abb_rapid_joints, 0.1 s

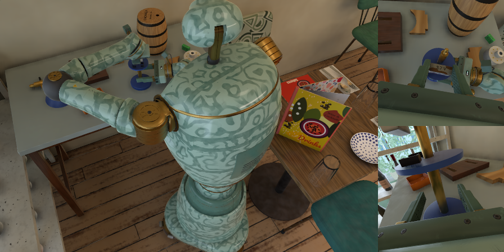R joints 38 29 -56 100 -122 9 -24, 534 21 877, 56 82 -9, 83 -56 0, 66. L joints 105 33 -93 122 -146 80 44, 509 31 1005, 56 -34 -76, -51 -86 0, 43. Torso joints 276. Base. Camera -384 491 1850, 45 -38 -81, -63 -78 2
T_ROB_R: MoveAbsJ [37.6,28.7,-56.1,99.7,-122.2,9.2,-24.2], vmax, fine, tool0;
T_ROB_R: g_MoveTo 66.3;
T_ROB_L: MoveAbsJ [104.7,33.1,-93.2,122.5,-146.5,80.2,43.6], vmax, fine, tool0;
T_ROB_L: g_MoveTo 42.8;
Set_torso [275.7];
Set_base [0.0,0.0,0.0];

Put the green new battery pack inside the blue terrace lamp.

T_ROB_R: MoveAbsJ [35.2,33.9,-55.0,105.0,-121.0,8.6,-23.9], vmax, fine, tool0;
T_ROB_L: MoveAbsJ [106.5,36.0,-92.0,125.6,-144.5,81.5,42.8], vmax, fine, tool0;
T_ROB_L: g_MoveTo 32.9;
Set_base [0.1,-0.1,0.0];
